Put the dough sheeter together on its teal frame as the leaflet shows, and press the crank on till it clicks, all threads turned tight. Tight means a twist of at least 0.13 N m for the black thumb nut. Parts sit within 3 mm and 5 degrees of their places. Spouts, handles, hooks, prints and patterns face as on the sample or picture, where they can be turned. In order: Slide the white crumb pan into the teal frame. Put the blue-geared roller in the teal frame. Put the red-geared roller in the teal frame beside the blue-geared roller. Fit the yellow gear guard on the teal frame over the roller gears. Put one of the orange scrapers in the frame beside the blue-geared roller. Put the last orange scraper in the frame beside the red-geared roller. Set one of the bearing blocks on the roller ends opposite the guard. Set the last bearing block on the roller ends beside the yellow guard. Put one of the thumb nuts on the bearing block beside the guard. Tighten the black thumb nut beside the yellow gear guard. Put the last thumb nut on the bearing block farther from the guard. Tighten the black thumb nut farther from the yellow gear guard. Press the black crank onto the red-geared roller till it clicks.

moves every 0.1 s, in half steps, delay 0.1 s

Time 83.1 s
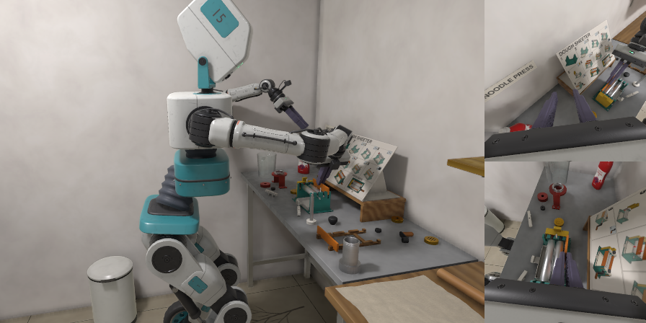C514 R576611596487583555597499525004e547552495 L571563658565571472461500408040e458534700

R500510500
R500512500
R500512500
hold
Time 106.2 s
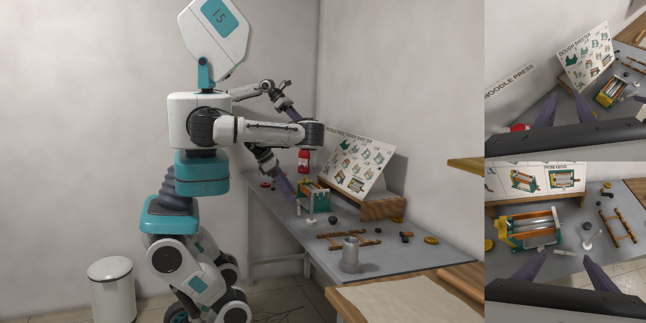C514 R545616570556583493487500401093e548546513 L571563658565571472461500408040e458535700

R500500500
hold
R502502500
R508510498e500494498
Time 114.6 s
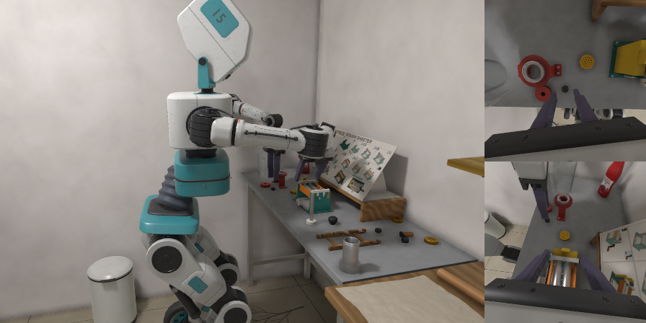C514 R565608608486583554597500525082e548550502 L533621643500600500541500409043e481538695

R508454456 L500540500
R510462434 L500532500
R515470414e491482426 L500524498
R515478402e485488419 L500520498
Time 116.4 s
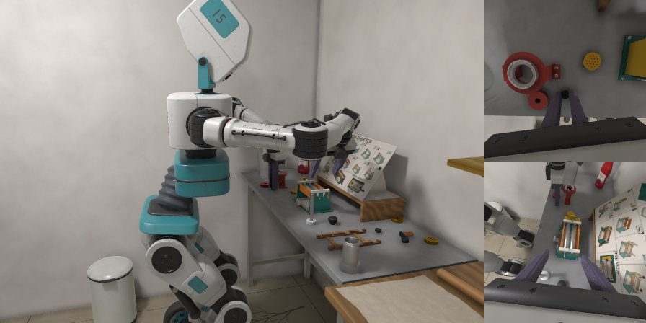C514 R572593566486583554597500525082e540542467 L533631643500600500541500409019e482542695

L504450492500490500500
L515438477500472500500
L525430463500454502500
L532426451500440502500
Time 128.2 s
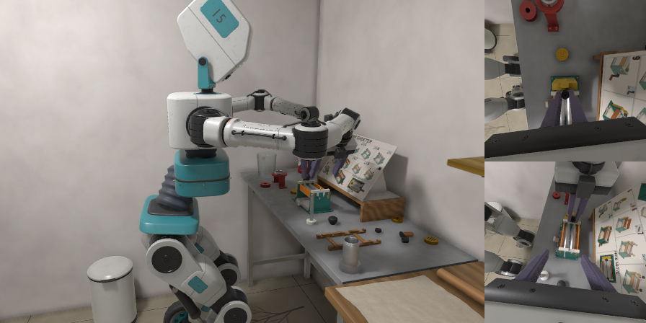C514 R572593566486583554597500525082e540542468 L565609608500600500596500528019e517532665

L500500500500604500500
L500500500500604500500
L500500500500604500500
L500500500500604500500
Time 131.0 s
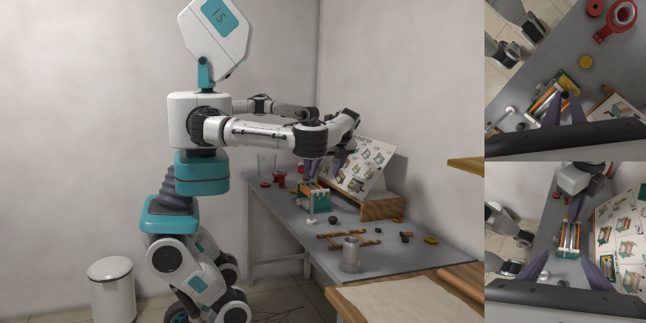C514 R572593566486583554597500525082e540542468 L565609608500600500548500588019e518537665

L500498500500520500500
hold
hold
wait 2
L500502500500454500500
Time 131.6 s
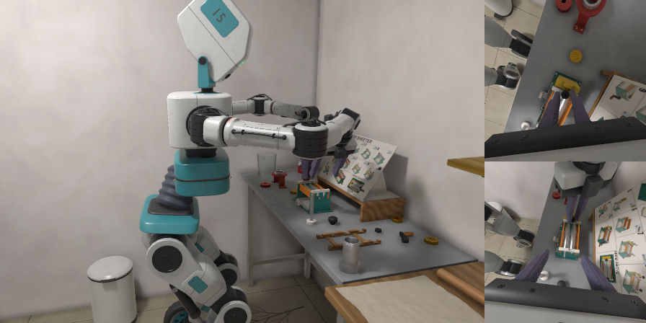C514 R572593566486583554597500525082e540542468 L565609608500600500569500572026e517537665

L500502500500406500500e498494502
L500500500500390500500
L500500500500388500500
L500500500500388500500
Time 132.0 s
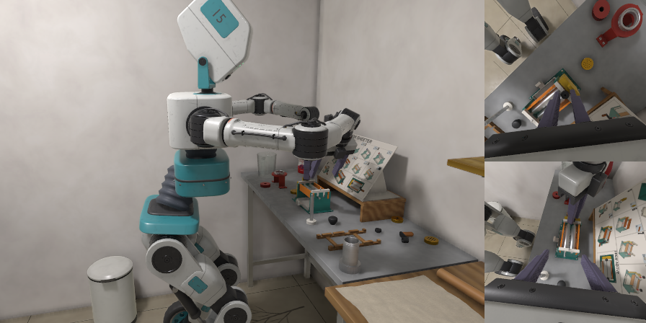C514 R572593566486583554597500525082e540542468 L565609608500600500511500599026e517537665

L500502500500388500500
L500500500500388500500
L500500500498388500500
L500500500498388500500e500492500
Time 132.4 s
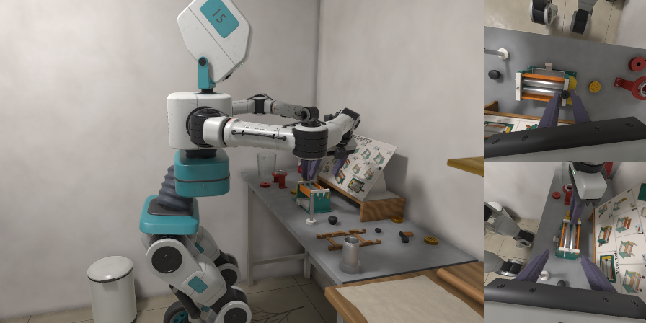C514 R572593566486583554597500525082e540542468 L565609608500600500441500581026e518537665

L498500500500390500500
L500500498500390500500
L500500500500388500500
L500500500500388500500
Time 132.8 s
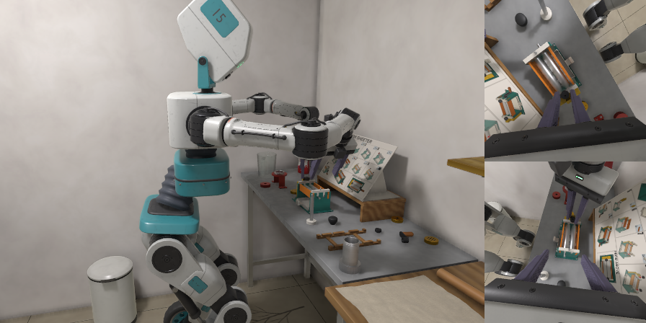C514 R572593566486583554597500525082e540542468 L565609607500600500400500510026e517536665

L500500500500388500500
L500500500500388500500
L500500500500388500500e498492502
L500500500500388500500
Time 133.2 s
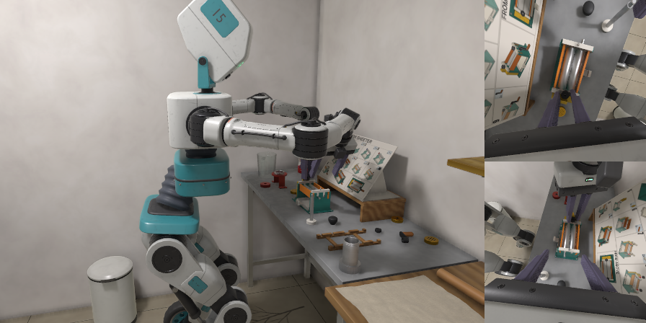C514 R572593566486583554597500525082e540542468 L565609607500600500427500432026e518536665

L502500500500388500500
L500500500500388500500
L500500500500390500500
L500500500500390500500
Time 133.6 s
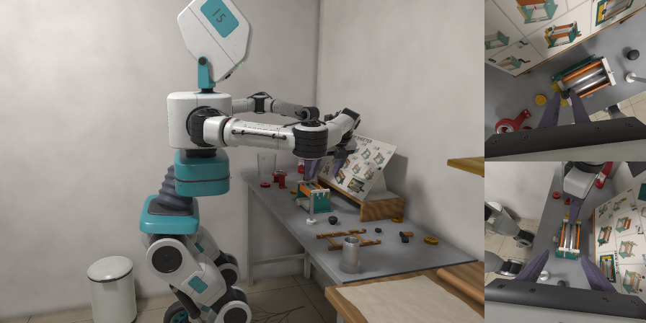C514 R572593566486583554597500525082e540542468 L565609607500600500513500401026e518535665

L500500500500388500500e498494502
L500500500500388500500
L500500500500388500500
L500500500500388500500
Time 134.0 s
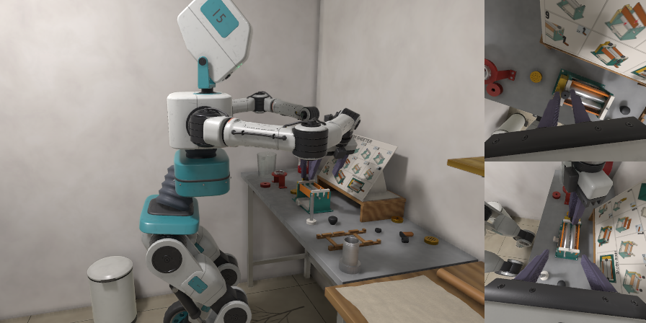C514 R572593566486583554597500525082e540542468 L565609607500600500576500435026e517534665

L500500500500388500474e500488498
L500500500500388500500
L500500500500396500500
L500500500500436500500
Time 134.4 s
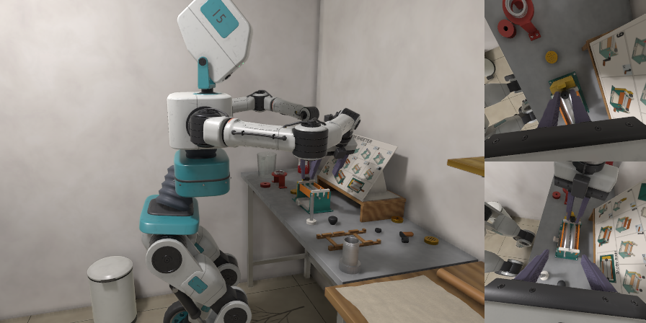C514 R572593566486583554597500525082e540542468 L565609607500600500599500514020e517532665

L500500500500478500500
hold
hold
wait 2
L500500500500546500500
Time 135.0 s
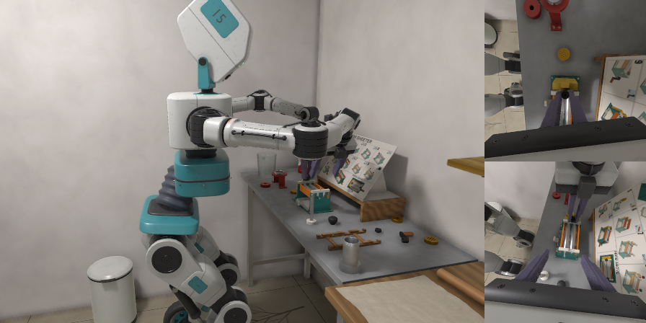C514 R572593566486583554597500525082e540542468 L565609608500600500591500542019e517532665

L500500500500592500500
L500500500500608500500
L500500500500608500500
L500500500500610500500
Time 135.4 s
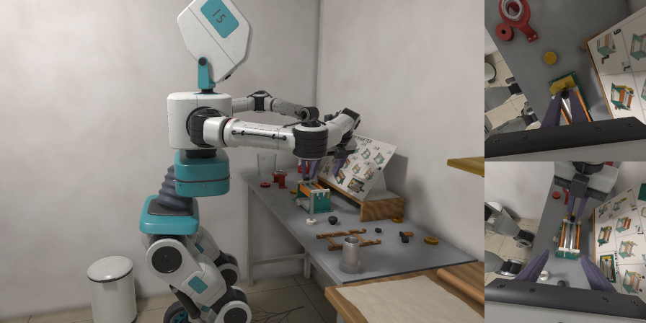C514 R572593566486583554597500525082e540542468 L565609607500600500599500489019e517533665

L500500500500610500500
L500500500500610500500
L500500500500610500500
L500500500500608500500e500498500
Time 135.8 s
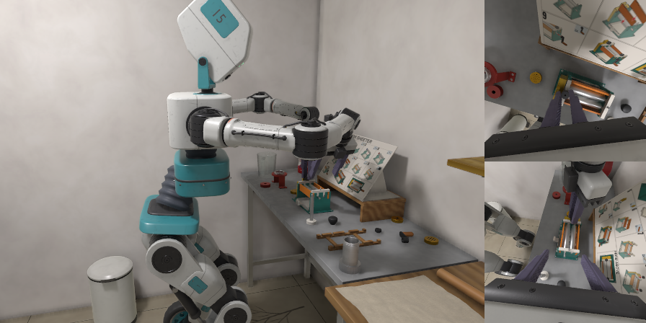C514 R572593566486583554597500525082e540542468 L565609607500600500559500419019e517535665

L500500500500608500500
L500500500500610500500
L500500500500610500500
L500500500500610500500
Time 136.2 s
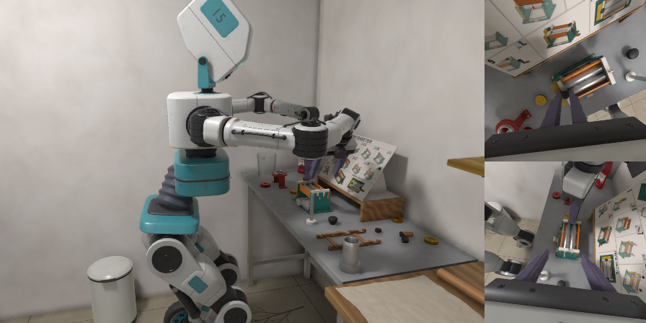C514 R572593566486583554597500525082e540542468 L565609607500600500480500402019e518535665

L500500500500610498500
L500500500500610498500
L500500500500610500500
L500500500500610500500e500498500
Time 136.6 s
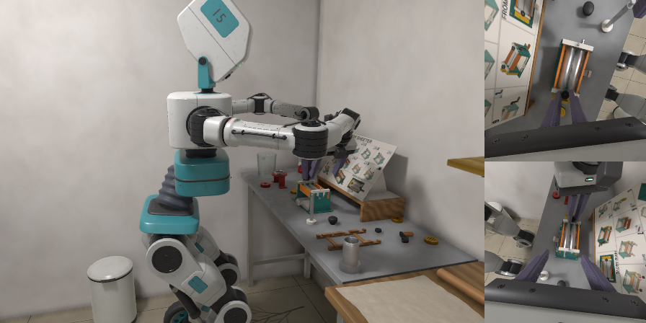C514 R572593566486583554597500525082e540542468 L565609607500600500414500448019e517536666

L500500500500610500500
L500500500500610500500
L500498500500610500510
L500498500500608500507
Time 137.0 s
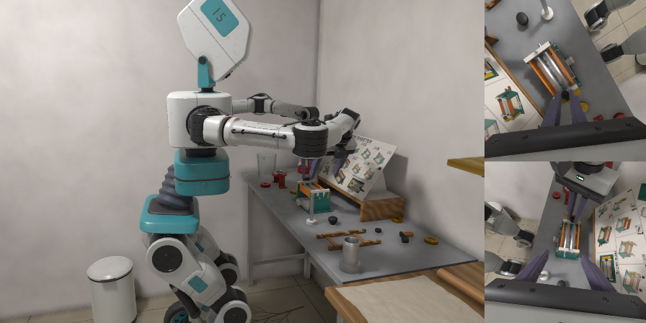C514 R572593566486583554597500525082e540542468 L565609608500600500404500529019e517536665

L500498500500602500500
L500498500500564500500
L500500500500522500500
hold
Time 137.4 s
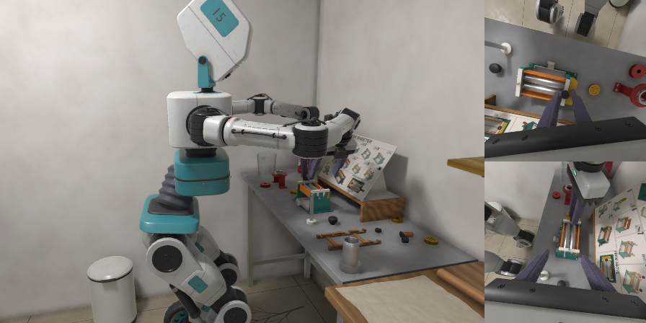C514 R572593566486583554597500525082e540542468 L565609607500600500444500583026e518537665

hold
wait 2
L500500500500454500500
L500500500500408500500e498492502
L500500500500392500500
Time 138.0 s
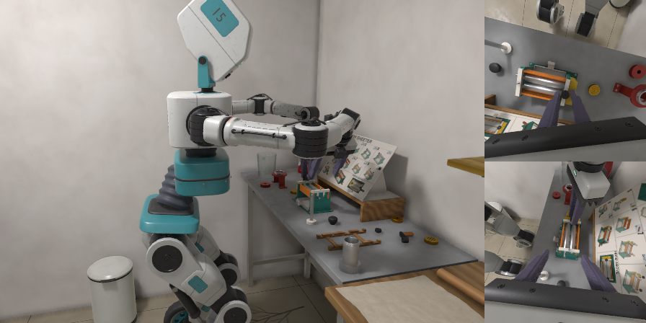C514 R572593566486583554597500525082e540542468 L565609607500600500434500575026e518537665

L500500500500390500500
L500500500500390500500
L500500500500390500500
L500500500500390500500
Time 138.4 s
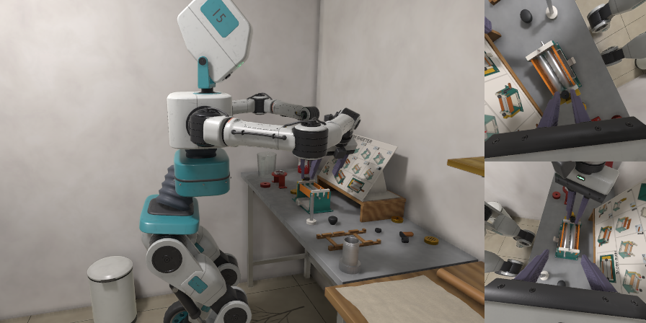C514 R572593566486583554597500525082e540542468 L565609607500600500400500492026e517536665

L500500500500390500500
L500500500500390500500e498492502
L500500500500390500500
L500500500500392500500
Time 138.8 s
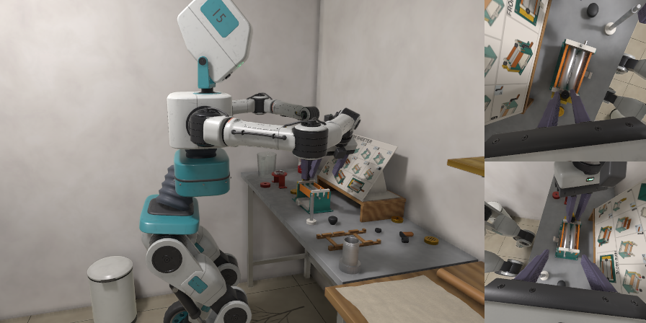C514 R572593566486583554597500525082e540542468 L565609608500600500431500428026e517536665

L500500500500392500500
L500500500500390500500
L500500500500390500500
L500500500500390500500e498492502
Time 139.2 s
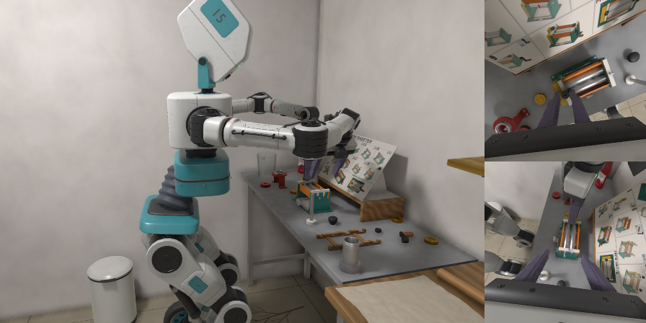C514 R572593566486583554597500525082e540542468 L565609607500600500516500401026e517535665

L500500500500390500500
L500500500500390500500
L500500500500390500500
L500500500500390500500
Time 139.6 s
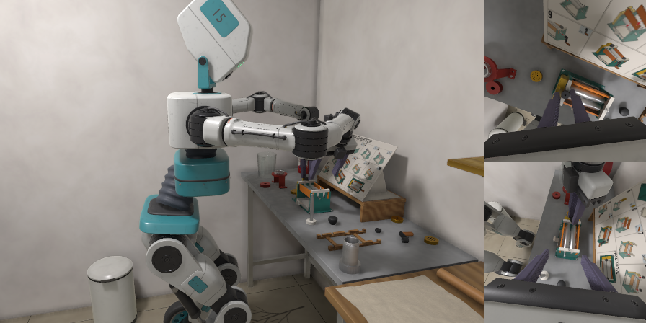C514 R572593566486583554597500525082e540542468 L565609608500600500584500446026e517534665

L500500500500390502474
L500500500500390502500e500490498
L500500500500398500500
L500498500500438500500
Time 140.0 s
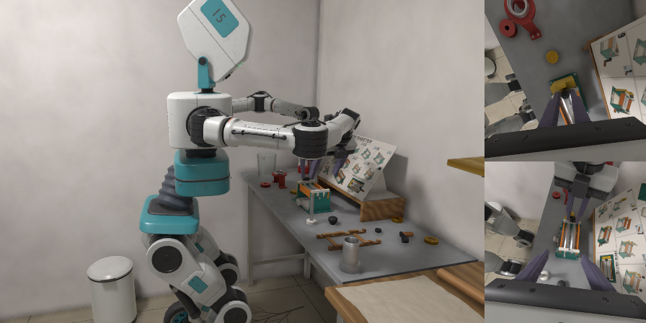C514 R572593566486583554597500525082e540542468 L565609608500600500597500525026e517533665

L500500500500478500500
hold
hold
hold
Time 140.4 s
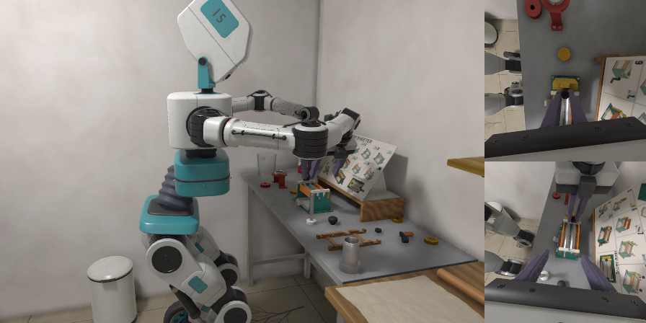C514 R572593566486583554597500525082e540542468 L565609608500600500591500542019e517533665

hold
L500500500500546500500
L500500500500590500500
L500500500500606500500
L500500500500608500500
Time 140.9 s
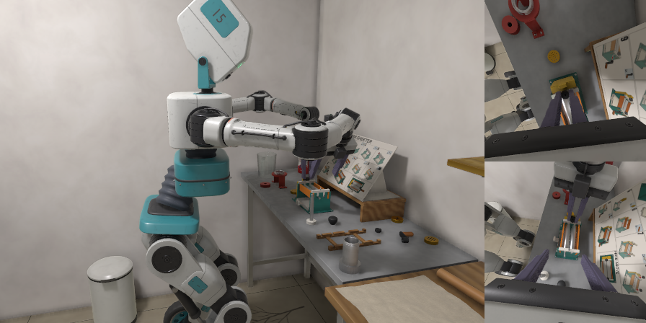C514 R572593566486583554597500525082e540542468 L565609608500600500600500500019e517533665

L500500500500608500500
L500500500500602500500
L500500500500576500500
L500500500500550500500
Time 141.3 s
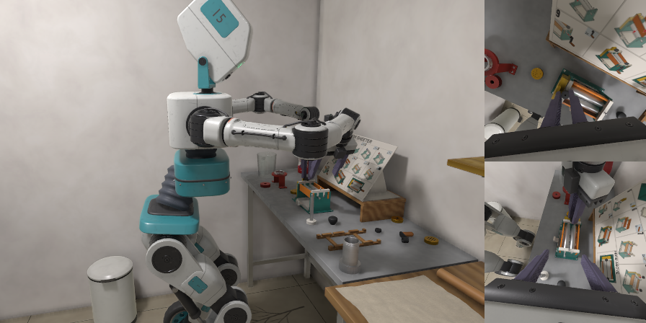C514 R572593566486583554597500525082e540542468 L565609608500600500572500431019e518535665

L500500500500538500500
L500500500500536500500
L500500500500536500500e498494502
L500500500500536500500
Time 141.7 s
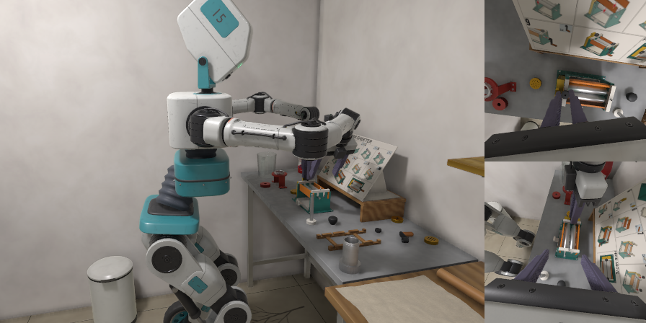C514 R572593566486583554597500525082e540542468 L565609608500600500548500412019e518535665

L500500500500534500500
L500500500500534500500
L500500500500536500500
L500500500500536500500
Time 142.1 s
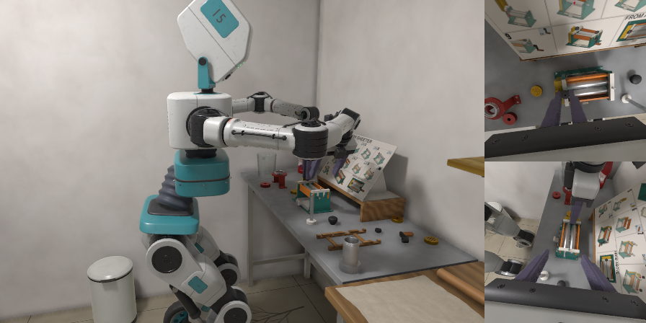C514 R572593566486583554597500525082e540542468 L565609608500600500523500403019e518534665

L500500500500534500500
L500500500500540500500
L500500500500566500500
L500500500500592500500
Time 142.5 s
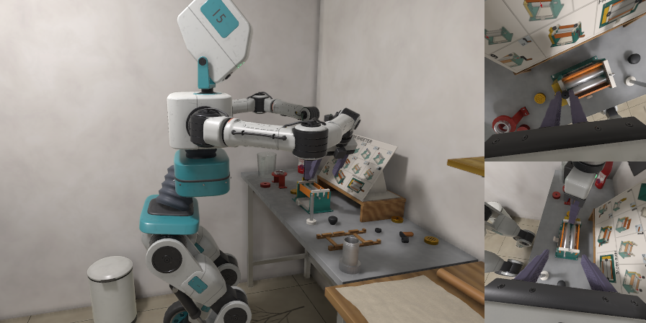C514 R572593566486583554597500525082e540542468 L565609608500600500491500400019e518535665

L500500500500604500500
L500500500500602500500
L500500500500578500500
L500500500500550500500
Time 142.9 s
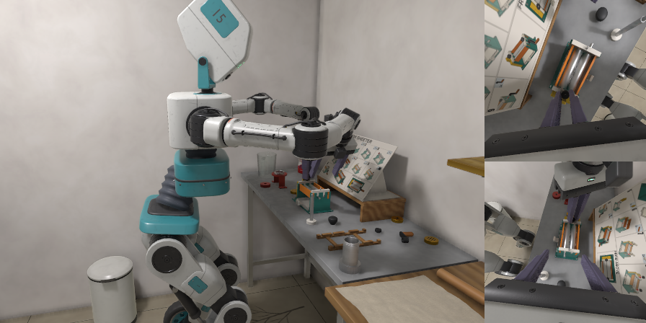C514 R572593566486583554597500525082e540542468 L565609608500600500427500432019e518536665

L500500500500538500500
L500500500500536500500
L500500500500536500500e498492502
L500500500500540500500
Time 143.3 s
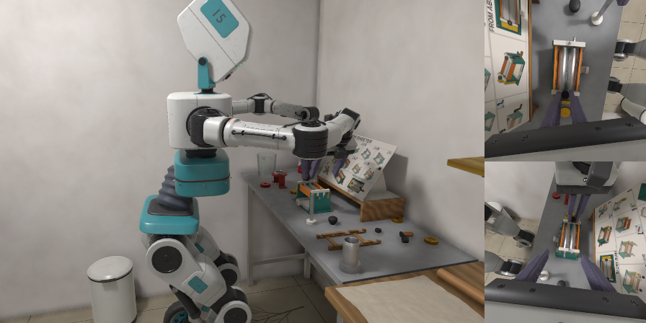C514 R572593566486583554597500525082e540542468 L565609607500600500410500457019e518536665

L500500500500564500500
L500500500500592500500
L500500500500606500500
L500500500500608500500
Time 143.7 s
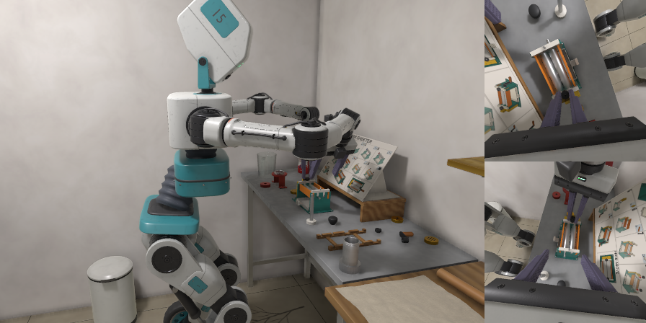C514 R572593566486583554597500525082e540542468 L565609607500600500402500522019e518536665

L500500500500606500500
L500498500500606500500
L500498500500608500500
L500498500500608500500
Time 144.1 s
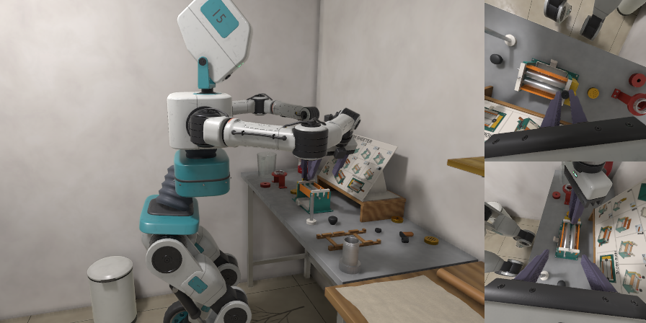C514 R572593566486583554597500525082e540542468 L565609607500600500440500580019e518537665

L500498500500608500500e500498500
L500498500500608500500
L500498500500608500500
L500498500500600500500
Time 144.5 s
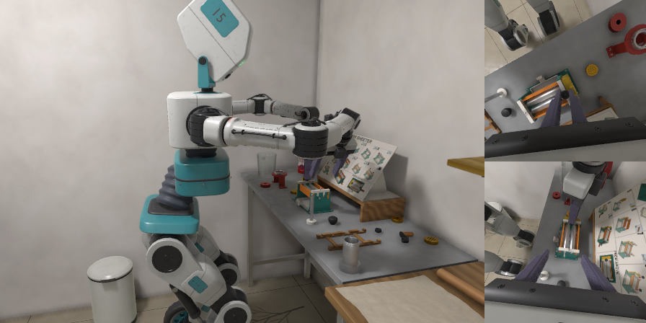C514 R572593566486583554597500525082e540542468 L565609607500600500517500599019e518537665

L500498500500562500500
L500498500500522500500
hold
hold
